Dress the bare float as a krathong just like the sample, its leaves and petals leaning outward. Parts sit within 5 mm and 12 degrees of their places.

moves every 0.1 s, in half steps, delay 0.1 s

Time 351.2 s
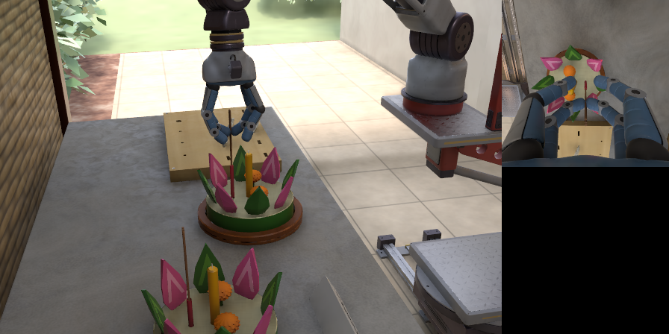C525 R492594481504599485403500477025t518479646i518520646m482507641r482493641e558520555

R500512500
R500498500
hold
hold
R500502500
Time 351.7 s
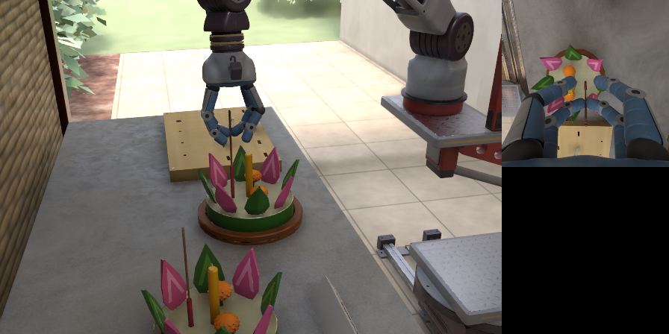C525 R492594481504599485403500477025t518479646i518520646m482507641r482493641e558520555

hold
hold
R500494500
R500488500
R500484500
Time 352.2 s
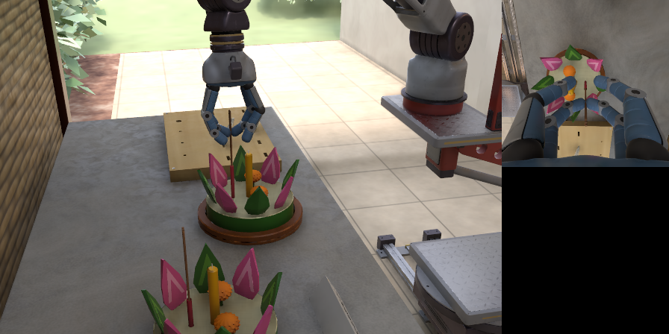C525 R492593481504599485403500477025t518479646i518520646m482507641r482493641e558520555

R500484500
hold
hold
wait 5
R500502500502500500500
R500504498
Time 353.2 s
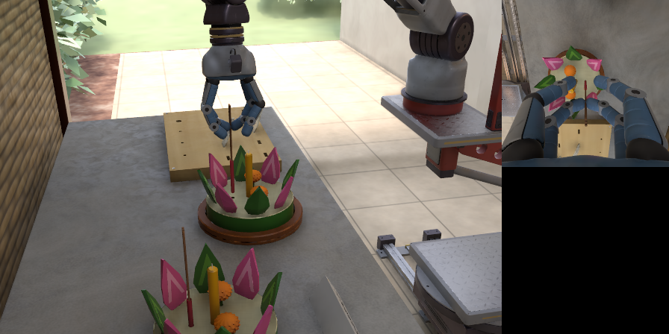C525 R492591481504599485403500477025t518479646i518520646m482507641r482493641e558519555

R501506496504498503500
R501506496
R500506498
R500506500502500500500
R500506502
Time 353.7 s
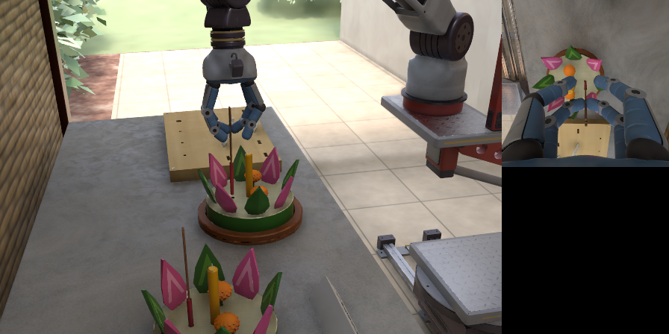C525 R492593481503599487403500476025t518479646i518520646m482507641r482493641e558521554

R500506500
R500508502
R500510500
R500510500
R500510500
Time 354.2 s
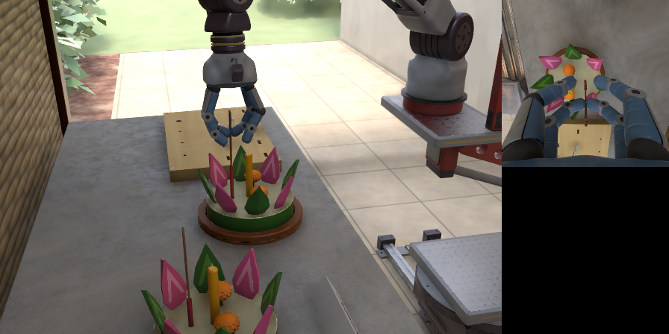C525 R492595481503599488403500476025t518479646i518520646m482507641r482493641e558521553

R500512500
R500512500
R500512500
R500512500
R500512500
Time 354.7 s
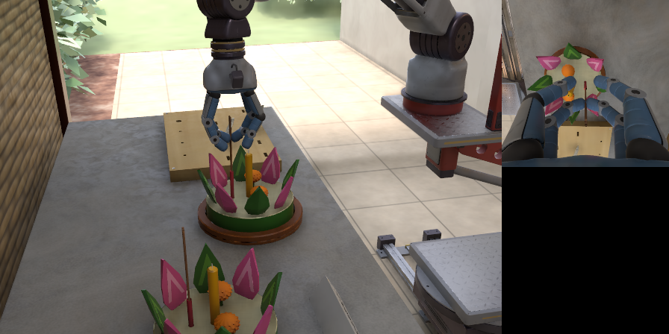C525 R492598481503599488403500476025t518479646i518520646m482507641r482493641e558521553

R500512500
R500508500
hold
hold
Rm500505500r500495500
Rm500504499r500496499
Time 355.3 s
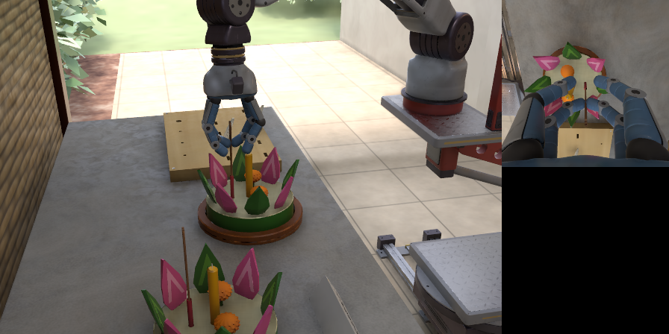C525 R492600481503599488403500476025t518479646i518520646m482508641r482492641e558522553

Rm500504499r500496499
Rm500507502r500493502
Rm500504503r500496503
Rm500501502r500499502
Rm500499502r500501502
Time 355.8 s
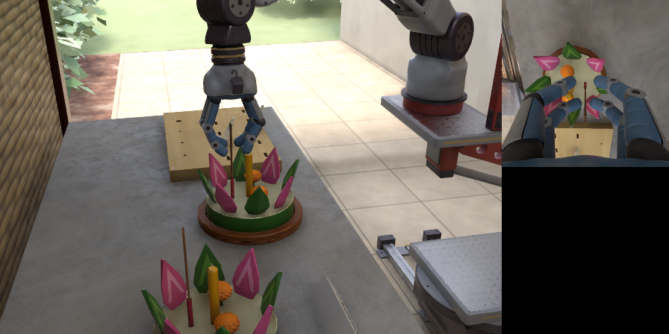C525 R492600481503599488403500476025t518479646i518520646m482515643r482485643e558522553

hold
Rm500500502r500500502
Rm500501502r500499502
Rm500502502r500498502
hold
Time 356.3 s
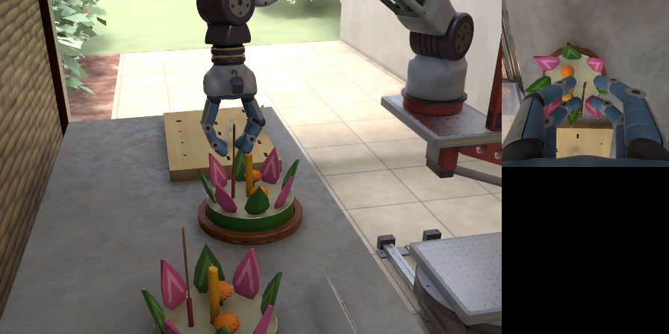C525 R492600481503599488403500476025t518479646i518520646m482515646r482485646e558522553

Rr500499501
R500494500t500497500i500503500m500508500r500492500
R500484500t500494500i500507500m500511500r500489500
R500464500t500491500i500509500m500513500r500487500
R502442500t500490500i500511500m500512500r500488500
R504430503t500489500i500511500m500512500r500488500
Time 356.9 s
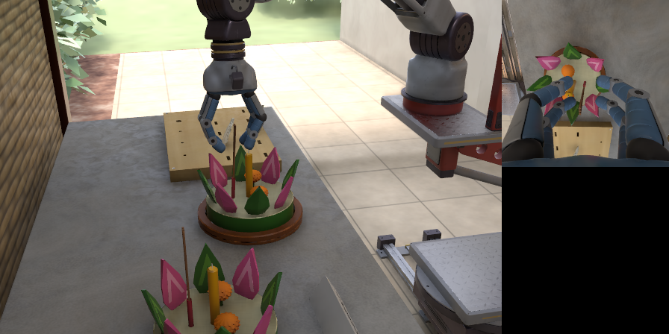C525 R492595481503599488403500476041t518471646i518528646m482528646r482472646e558521554

R507432507t500489500i500512500m500512500r500488500
R519440521t500489500i500512500m500512500r500488500
R534446538t500489500i500512500m500511500r500489500
R545456548t500489500i500511500m500511500r500489500
R547472548t500489500i500511500m500511500r500489500
